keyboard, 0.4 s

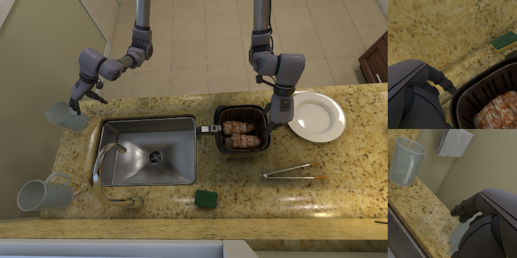R -513 665 390, -6 99 -16, -91 -12 -41, 96, tips 15 -12 123, 26 105 124, 5 106 125, -16 106 122, -40 102 103. L 217 669 283, -10 100 0, 0 0 100, 50, tips 15 -1 125, 24 -90 127, 5 -43 74, -11 -40 65, -27 -38 58. Base. Camera 1786, -9 92 37, 100 9 0

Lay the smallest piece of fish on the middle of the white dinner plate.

L> a7 f1 s14 q1 z7
